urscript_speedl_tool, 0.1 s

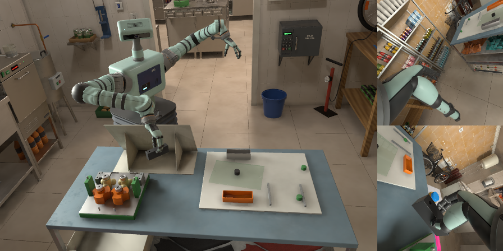R -204 777 1075, -12 97 -21, 55 -12 -83, 18, tips 12 23 104, 19 54 105, 5 54 105. L 217 673 1878, 0 100 0, -78 0 63, 81, tips 13 10 103, 18 -89 104, 3 -89 105. Base. Camera 1003, -5 53 85, 100 9 0

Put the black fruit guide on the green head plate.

speedl(in_tool([-0.203, 0.008, 0.108, 0.10, -0.04, 0.45]), a=5) # right
rq_move(243) # right
set_thumb([0.000, 0.000, 0.000]) # right
set_index([0.000, 0.000, 0.000]) # right
set_middle([0.000, 0.000, 0.000]) # right
speedl(in_tool([0.000, 0.000, 0.000, 0.00, 0.00, 0.00]), a=5) # left
rq_move(0) # left
set_thumb([0.000, 0.000, 0.000]) # left
set_index([0.000, 0.000, 0.000]) # left
set_middle([0.000, 0.000, 0.000]) # left
set_base([0.000, 0.000, 0.00])
